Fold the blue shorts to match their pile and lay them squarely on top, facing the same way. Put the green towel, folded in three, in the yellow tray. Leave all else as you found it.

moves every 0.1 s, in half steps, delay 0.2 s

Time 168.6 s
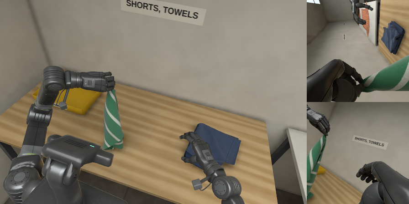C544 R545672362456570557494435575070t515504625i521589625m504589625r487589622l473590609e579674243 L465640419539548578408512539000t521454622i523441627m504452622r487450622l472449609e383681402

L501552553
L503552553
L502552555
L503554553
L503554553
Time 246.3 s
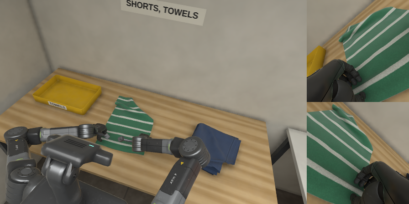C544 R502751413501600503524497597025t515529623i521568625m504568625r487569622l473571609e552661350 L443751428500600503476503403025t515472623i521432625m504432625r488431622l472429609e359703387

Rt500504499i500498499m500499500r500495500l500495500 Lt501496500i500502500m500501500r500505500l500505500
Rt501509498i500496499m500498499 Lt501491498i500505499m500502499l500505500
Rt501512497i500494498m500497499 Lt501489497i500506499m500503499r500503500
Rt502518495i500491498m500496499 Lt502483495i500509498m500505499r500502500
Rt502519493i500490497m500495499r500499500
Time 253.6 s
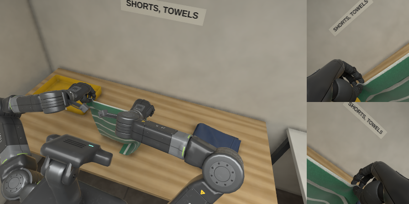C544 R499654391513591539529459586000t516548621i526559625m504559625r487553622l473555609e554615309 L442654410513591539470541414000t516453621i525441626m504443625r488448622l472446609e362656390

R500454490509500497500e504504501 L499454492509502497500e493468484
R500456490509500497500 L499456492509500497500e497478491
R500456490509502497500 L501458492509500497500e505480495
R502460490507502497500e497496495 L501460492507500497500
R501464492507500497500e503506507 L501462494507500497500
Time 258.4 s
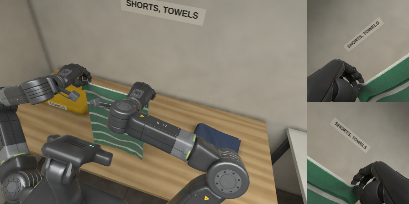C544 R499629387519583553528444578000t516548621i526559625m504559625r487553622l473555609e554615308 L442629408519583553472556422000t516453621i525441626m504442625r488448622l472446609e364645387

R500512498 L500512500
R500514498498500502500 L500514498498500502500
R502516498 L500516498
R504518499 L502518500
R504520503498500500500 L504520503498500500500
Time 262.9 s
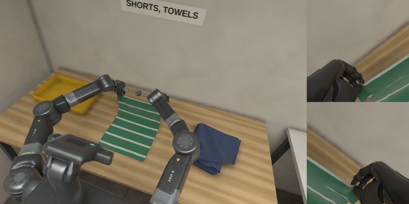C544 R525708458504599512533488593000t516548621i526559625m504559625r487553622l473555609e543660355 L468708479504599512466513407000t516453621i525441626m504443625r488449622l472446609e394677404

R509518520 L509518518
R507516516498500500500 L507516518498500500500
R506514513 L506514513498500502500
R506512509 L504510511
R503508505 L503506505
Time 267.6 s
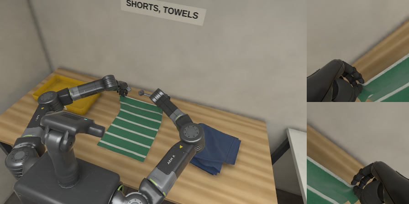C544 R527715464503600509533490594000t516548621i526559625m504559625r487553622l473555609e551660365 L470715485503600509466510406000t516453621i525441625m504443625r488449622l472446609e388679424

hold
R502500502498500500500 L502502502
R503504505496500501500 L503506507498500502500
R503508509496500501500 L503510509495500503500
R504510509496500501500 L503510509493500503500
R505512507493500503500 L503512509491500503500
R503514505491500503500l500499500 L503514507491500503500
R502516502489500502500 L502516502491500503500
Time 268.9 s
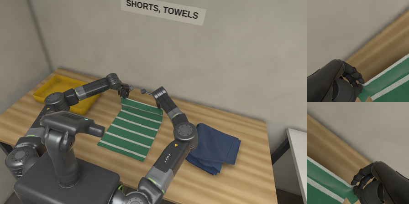C544 R528722467498600496533504594000t516548621i526558625m504559625r487553622l473554609e546665370 L471722487499600496466496406000t516453621i525442625m504443625r488449622l472446609e396681424

R494526479483500505500 L491524480482500507500
R493526481482500507500 L492524478482500507500
R493524481482500507500 L494524479482500507500
R495522481482500507500 L493522481482500507500t505471483
R495520481483500505500 L493520481482500507500
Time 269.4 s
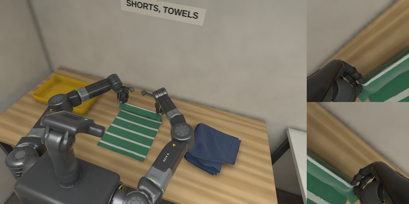C544 R526729462493598481533520592000t516548621i526558625m504559625r487553622l473554609e544669372 L469729483493598481467480408000t516453621i525442625m504443625r488449622l472446609e399683424

R494520479483500505500 L491518480483500505500
R493516481483500505500 L493518482483500505500m501512495
R493516481483500505500t504528483 L491518482483500505500
R493516481483500505500 L493516481485500505500
R495514481485500505500 L493512481487500506500i495522490
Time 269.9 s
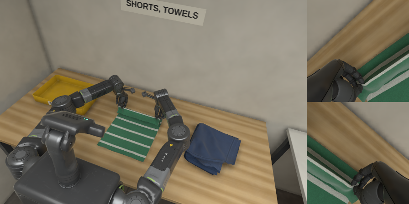C544 R525735457488593466531536588000t516548621i526558625m504559625r487553622l473554609e540673375 L468735478488593466468464412000t516453621i525442625m504443625r488449622l472446609e404685423

R495510481487500506500m500488495 L493510482487500506500
R495510483489500504500 L495510485489500504500t505470482
R497508485491500503500i494479491 L495508485491500504500
R496506487491500503500 L494506489491500504500
hold
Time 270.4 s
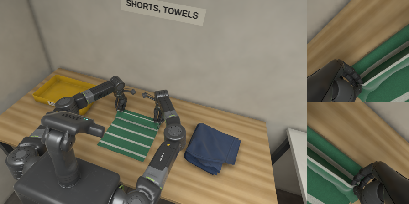C544 R523739453483587454529549582000t516547621i526558625m503558625r487553622l473554609e537676377 L466739473484587454470451418000t514453621i520441626m504443625r488449622l472446609e407686423

Rt505529483i490484493r500499500l500499500 L496498497
hold
Ri492482492m502488495
Ri495479490
hold
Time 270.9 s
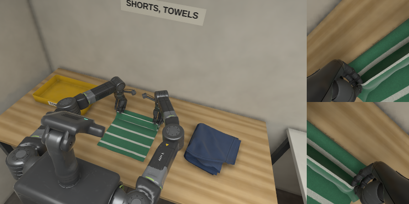C544 R522740451482585451528552580000t513549621i524557626m503558625r487552622l473554609e536677377 L466740472482585451471447420000t514453621i520441626m504443625r488449622l472446609e409687422

Rm501487494
hold
hold
R503494492498500500500 L495494495500500500500
R502492490e498492502 L495492493498500502500
R500490490498500500500 L494492491
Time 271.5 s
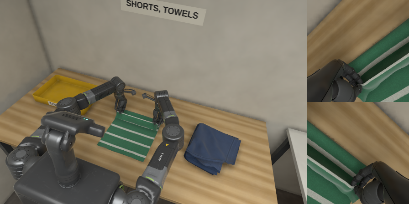C544 R522740451482585451528552580000t515549621i526557625m504559626r487552622l473553609e536677377 L466740472482585451471447420000t514453621i520441626m504443625r488449622l472446609e409687422

R500492490498500500500 L494492491498500502500
R500496488498500502500 L492494490
R500496488498500502500 L494496491498500502500
R501498486 L494498489498498502500
R499500486496500499500 L494500489498498502500
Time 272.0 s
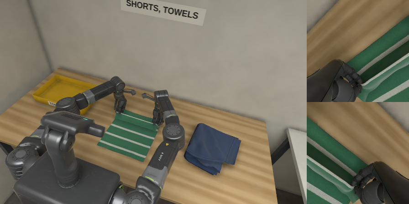C544 R521739449481584448528555579000t515549621i526557625m504559626r487552622l473553609e537676377 L465739469481584449471445421000t514453621i520441626m504443625r488449622l472446609e407687423

R500502488 L492502490498500502500
R499504492 L493502493
R503506494 L494506497500500500500
R505508497 L496508499
R504510499502502498500 L498512502502500500500e500500498
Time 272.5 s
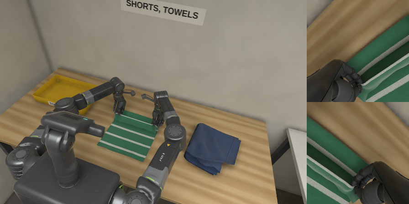C544 R520740447481582447527557578000t515549621i526557625m504559626r487552622l473553609e538676376 L464740467481583447472444422000t514453621i520441626m504443625r488449622l472446609e406687423

R504512501504500499500 L497512504504500499500
R504512501504500499500 L497510506506498499500
R506510503507500497500 L499510506506498499500
R507508505509500496500 L499510506509500497500
R507508507511500496500 L501510508509500497500
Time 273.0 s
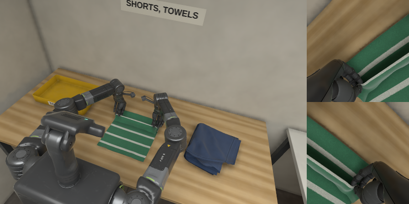C544 R521743448481584449528555579000t515549621i526557625m504559626r487552622l473553609e539678376 L464743468482584449472446421000t514453621i520441626m504443625r488449622l472446609e405688423

R505508505511500496500 L499508508511500498500
R506508503511500496500 L499506506511500496500
R506508503511500496500 L499506504511500496500
R506506503511502496500 L497506504511500496500
R504506501511502496500 L497506504513500496500
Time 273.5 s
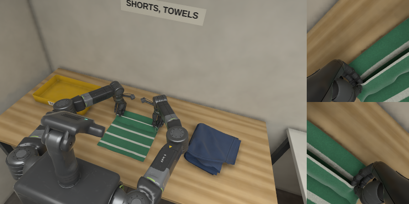C544 R521746450484588455529547583000t515549621i526557625m504559626r487552622l473553609e541678375 L465746470484588455470452417000t514453621i520441626m504443625r488449622l472446609e403690423

R504504499511500496500 L497506504513498496500
R504502499
hold
hold
hold
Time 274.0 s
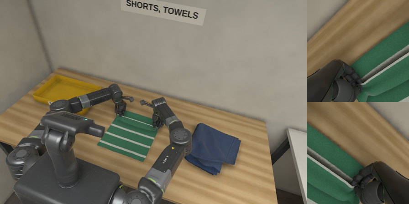C544 R522747451486592463531540586000t515549621i526557625m504559626r487552622l473553609e544678373 L466748471487592463469461413000t514453621i520440626m504443625r488449622l472446609e399692423

R504488503502500498500e495488503 L497488504504500501500
R505476507505500497500 L499476508506500499500
R506468509507500497500 L500468512507500497500
R506468509509500497500 L501468514507500497500
R508466514509500496500 L503466517509500497500
R509466516511500496500 L503466517511500498500
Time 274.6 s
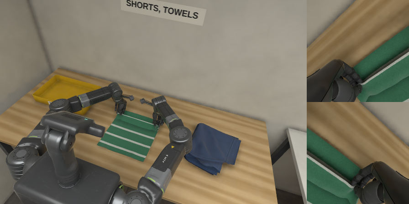C544 R522744453487593465531537587000t515549621i526557625m504559626r487552622l473553609e544675373 L466744473488593466468463412000t514453621i520440626m504443625r488449622l472446609e398690423

R509466516511500496500 L503464519511500498500
R509466516511500496500 L505464519511500496500
R511462520513500494500 L506462521515500495500
R512458523518500493500 L506460523517498495500
R512458523518500493500 L506460525517498495500e500478502
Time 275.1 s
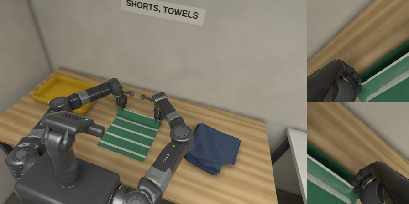C544 R524736457490596473532529590000t515549621i526557625m504559626r487552622l473553609e544672373 L468736478490596473467471410000t514453621i520440626m504443625r488449622l472446609e399687424

R512460524518500493500 L508460526518500493500
R512466524517502495500 L506464525517500495500
R510470522515500497500 L504470525515500497500
R513476521511500496500 L506476523511500496500
R511480520509500496500 L506480523509500497500
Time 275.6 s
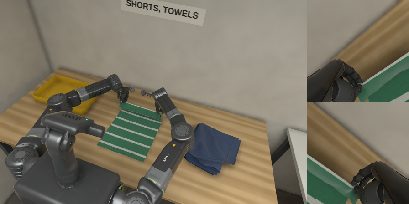C544 R527727465495599488533513593000t515549621i526557625m504559626r487552622l473553609e544668372 L471727485496599488466487407000t514453621i520440626m504443625r488449622l472446609e399682424

R511482520507500497500 L504482521509500497500
R509484518507500497500 L505484519
R508488514 L501488516504498499500
R506492509 L500492510
R506500503500500500500 L499498504
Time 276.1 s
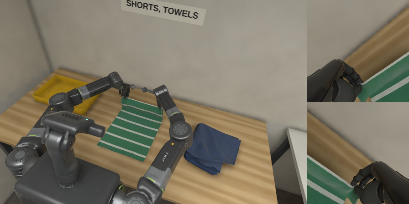C544 R529723471498600494533507594000t515549621i526557625m504559626r487552622l473553609e542667373 L473723491498600494466493406000t514453621i520440626m504443625r488449622l472446609e401681424

R503508496498500502500 L498506500498500502500
R501516494493500503500 L494516497491500503500
R501520492489500504500e479508515 L495522493489500504500
R500522490485502503500e473510515 L493524493487500506500
R498520487485502503500 L494522491485500505500
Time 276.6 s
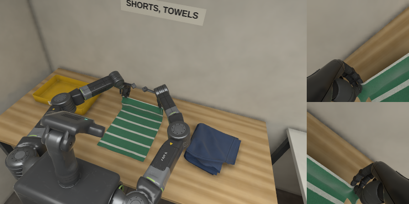C544 R529724472497600492533509594000t515549621i526557625m504559626r487552622l473553609e540669375 L473724492497600491466491406000t514453621i520440626m504443625r488449622l472446609e404681424

R497524483482500507500 L491522484482500507500
R496524479478500508500 L491524480480500509500
R496524475476500508500 L490524478478500508500
R494522475477500506500 L488522476476500508500
R495520473479500506500 L488520476478500508500
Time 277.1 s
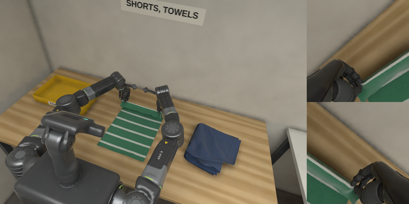C544 R528732468490596474532527591000t515549621i526557625m504559626r487552622l473553609e532674379 L472732488491596475467473409000t514453621i520440626m504443625r488449622l472446609e412682422

R493516472481500507500 L488518476480498509500
R495514473483500505500 L488514476482500507500
R494512475483500505500 L488512476482500507500
R494512475483500505500e426520517 L488512476484500507500
R493510472485500503500e422520516 L488510477487500506500
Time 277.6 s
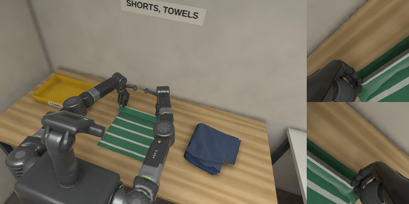C544 R526737461484589458530545584000t515549621i526557625m504559626r487552622l473553609e522678383 L469737481485589457469455416000t515453621i520440626m504443625r488449622l472446609e420683420

R496502479e447512511 L489510482489500504500
Re479506504 L492506486493500503500
R502498490500500500500 L496504489
L495502493500500502500
hold
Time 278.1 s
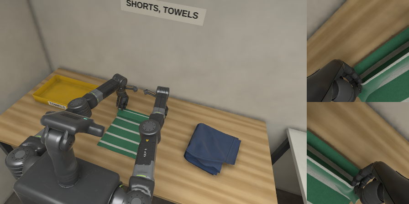C544 R524738458482585451529553580000t515549621i526557625m504559626r487552622l473553609e511681385 L468739478482584449471446421000t515453621i520440626m504443625r488449622l472446609e424683418

hold
R503498496500500498500e559492488 L497496495502500500500
R500500488502500498500e611484480 L496496491504498499500
R500502478 L494498489506498499500
R498502479504500499500 L494496489507500497500
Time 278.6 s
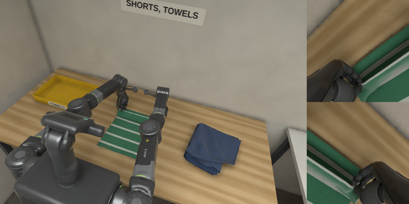C544 R524739458482585450529553580000t515549621i526557625m504559626r487552622l473553609e514680385 L468740477481584449471446421000t515453621i520440626m504443625r488449622l472446609e423683419

R499506486505500497500 L494502491507500497500
R499508494504500499500 L495506495
R501510496504500499500 L496508499504500499500
R503512496504500499500 L498510500504500499500
R502510498507500497500 L498512502506500499500
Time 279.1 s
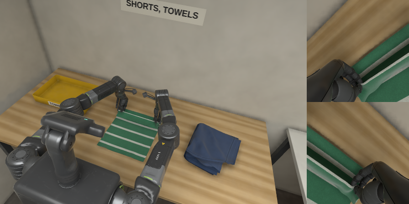C544 R523741455483587453529550581000t515549621i526557625m504559626r487552622l473553609e531678379 L467741475483587453471450419000t515453621i520440626m504443625r488449622l472446609e413687422

R504510501509500497500 L497512504509500497500
R504510503511500496500 L499510506511498496500
R506510503513500494500 L499510506513498496500
R506510503513500494500 L499508506515500497500e479504502
R506508503513500496500 L499508506513500496500
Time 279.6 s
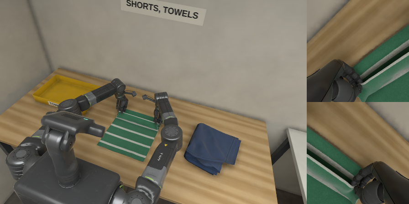C544 R524744456485590458530544584000t515549621i526557625m504559626r487552622l473553609e535679378 L468744476485589458470455416000t515453621i520440626m504443625r488449622l472446609e409689422

R502508500511500496500 L499506504511500496500
R504508501511500496500 L498508502511500496500
R502504498509500497500 L498506502509500497500
L498502500504500499500
R503500496
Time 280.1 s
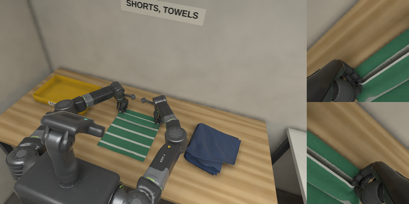C544 R525747458489594467531534589000t515549621i526557625m504559626r487552622l473553609e539679375 L468747478488594468468466412000t514453621i520440626m504443625r488449622l472446609e404691422

hold
hold
hold
R499498492 L494498497
R498498487 L493498493
R497498485 L492498488
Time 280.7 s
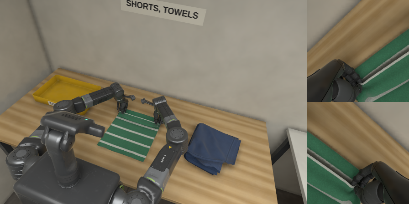C544 R525747458489595469531533589000t515549621i526557625m504559626r487552622l473553609e541679375 L468747478489594469468467411000t514453621i520440626m504443625r488449622l472446609e403691422

R497498483 L490498486
R495498481 L491498482
R496498479 L491498482
R496498479 L489498482
R496498477 L489498480
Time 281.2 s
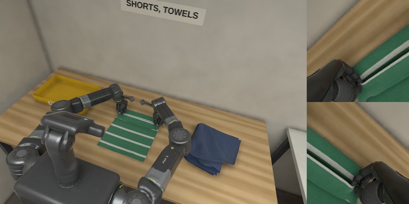C544 R523747455490595469532532589000t515549621i526557625m504559626r487552622l473553609e544679373 L467747475489594469468467411000t515453621i520440626m504443625r488449622l472446609e400692423

R496500479502502498500 L491498482504498499500
R496500479504500499500 L491498482
R497500481507500497500 L491500484507500497500
R497498483509500497500 L492500486509500497500
R497498483509500497500 L494498489509500497500
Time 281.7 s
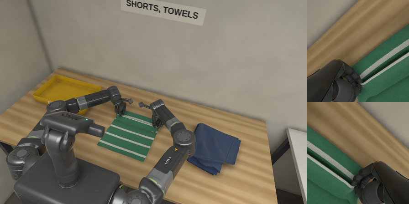C544 R522747450490595471532530590000t515549621i526557625m504559626r487552622l473553609e549677369 L465747470490595471468469410000t515453621i520440626m504443625r488449622l472446609e393693422

R499500486506500499500 L494498489506500499500
R500500490 L495500493504500499500
L496500497
hold
hold
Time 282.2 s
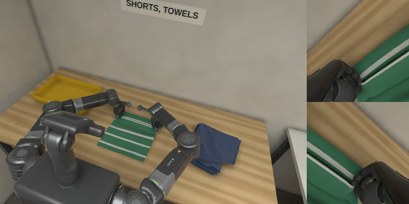C544 R521748448491597477532525591000t515549621i526557625m504559626r487552622l473553609e551676367 L465748468492597477467475409000t515453621i520440626m504443625r488449622l472446609e389694422

R503500496
R502502498500500498500 L498500500
R502502498 L498502502
R502502500 L499504504
R504502501 L499502506
R506502503 L501500508
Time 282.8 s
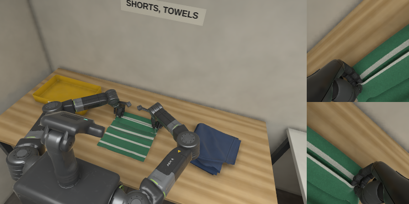C544 R521748449492597477532525591000t515549621i526557625m504559626r487552622l473553609e551677368 L465748469492597477467475409000t515453621i520440626m504443625r488449622l472446609e389694422

R507500507 L500498510
R506500509 L502500513
R506500511 L503500515
R508500512 L503498517
R508500512 L503498517e516492503
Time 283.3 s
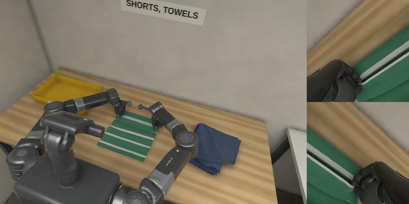C544 R522748451492597477532525591000t515549621i526557625m504559626r487552622l473553609e550677369 L466748471492597477467475409000t515453621i520440626m504443625r488449622l472446609e391694422

R506500511 L503500517
R506500511 L501500514
R506500509 L500498510
L499498506
hold
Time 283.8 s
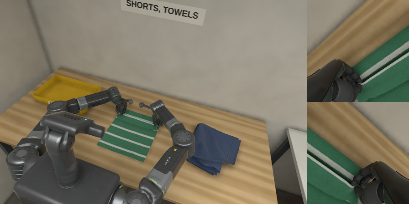C544 R524748455492597476532525591000t515549621i526557625m504559626r487552622l473553609e546679371 L467748475492597476467475409000t514453621i520440626m504443625r488449622l472446609e395693423

hold
hold
R502496498498500502500 L498496502498500502500
R502492498495500503500 L498490502495500503500
R501488496491500503500 L498486500493500503500
R501486496491500503500 L496486499491500504500
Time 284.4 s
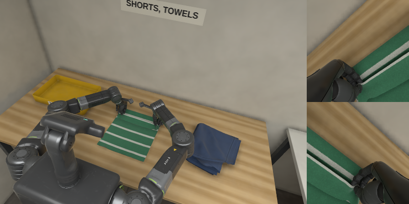C544 R524748456492597476532526591000t515549621i526557625m504559626r487552622l473553609e546679371 L467748476492597476467474409000t514453621i520440626m504443625r488449622l472446609e396693423

R499484496491500503500 L494486497491500504500
R499486494491500503500 L497486495491500503500
R500490490489500502500 L495488493491498503500
R499494486489500504500 L494492491491500504500
R497496483491500504500 L492496486491500504500
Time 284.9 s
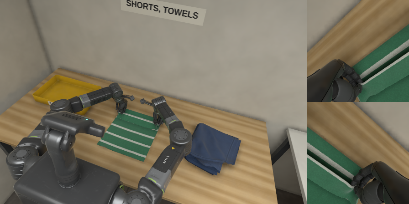C544 R523745455489594468531534589000t515549621i526557625m504559626r487552622l473553609e543678373 L467745475489594468468466412000t515453621i520440626m504443625r488449622l472446609e400691423

R497498481493500503500 L493496484493500503500
R496498479 L491496482496500501500
R495498481498500500500 L491498482
R497498483 L491500484
R497498483 L492500486
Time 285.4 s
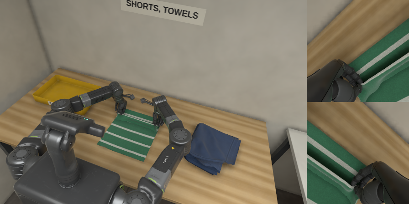C544 R522745452486592462530540586000t515549621i526557625m504559626r487552622l473553609e544678373 L466744472486592462469460414000t515453621i520440626m504443625r488449622l472446609e400690423

R499500484 L494500489
R499500486e504492499 L494500491
R498502487e502492500 L494500491
Re502500498 L493500493
R501500494
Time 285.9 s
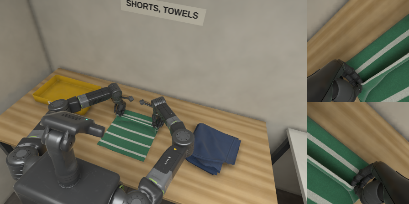C544 R521745448487591462530540586000t515549621i526557625m504559626r487552622l473553609e546677371 L465745469486591462469460414000t515453621i520440626m504443625r488449622l472446609e397691423

R501498494
hold
hold
R504490501496502501500 L499490504495498503500
R505484505491502503500 L501482508491498504500
